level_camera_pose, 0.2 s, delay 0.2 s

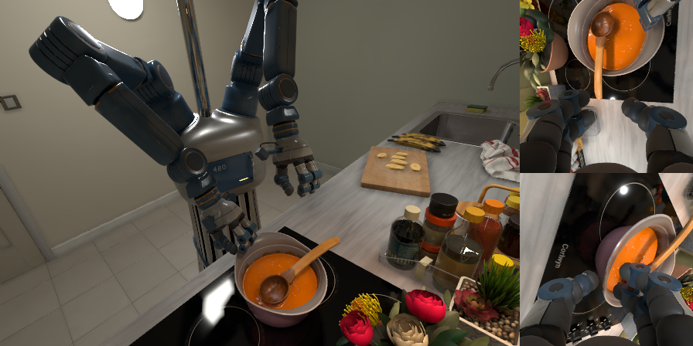R -87 435 473, 44 86 -26, 82 -50 -28, 21, tips 0 -21 116, 15 24 117, -16 20 117. L 62 320 528, 14 90 -41, -60 40 69, 36, tips 0 30 115, 15 -29 117, -15 -29 117. Camera 547, -4 47 88, 100 8 0
R478609368544586474582450472021t500500500i500500500m500500500 L515580382514590459440540569036t500500500i500500500m500500500

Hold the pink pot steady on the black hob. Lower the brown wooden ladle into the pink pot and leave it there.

R467593374534588467585456470040t500489500i500506500m500511500 Lt500499500i500501500
